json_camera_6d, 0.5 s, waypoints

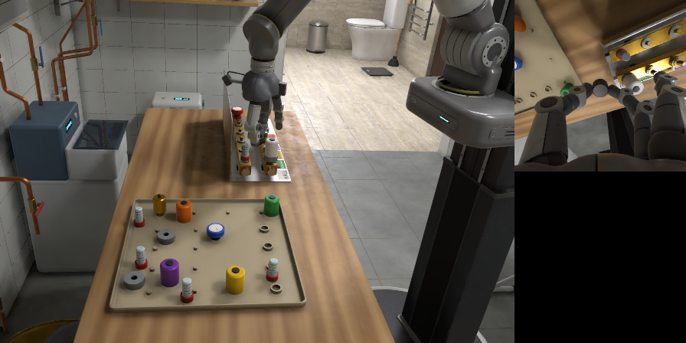R 2 -99 1268, -6 87 49, 33 -44 83, 24, tips 0 -25 176, 30 99 175, 0 23 178, -30 95 176. Base. Camera 677, 6 -88 -47
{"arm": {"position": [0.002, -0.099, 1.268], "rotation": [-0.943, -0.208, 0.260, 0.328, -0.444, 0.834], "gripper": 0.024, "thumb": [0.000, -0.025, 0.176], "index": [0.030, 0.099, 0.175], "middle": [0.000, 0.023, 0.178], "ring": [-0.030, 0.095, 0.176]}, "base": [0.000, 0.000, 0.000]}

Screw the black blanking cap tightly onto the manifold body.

{"arm": {"position": [0.004, -0.205, 1.436], "rotation": [-0.835, -0.303, 0.460, 0.548, -0.380, 0.745], "gripper": 0.009, "thumb": [0.000, -0.014, 0.172], "index": [0.030, 0.099, 0.175], "middle": [0.000, 0.006, 0.172], "ring": [-0.030, 0.095, 0.176]}, "base": [0.000, 0.000, 0.000]}
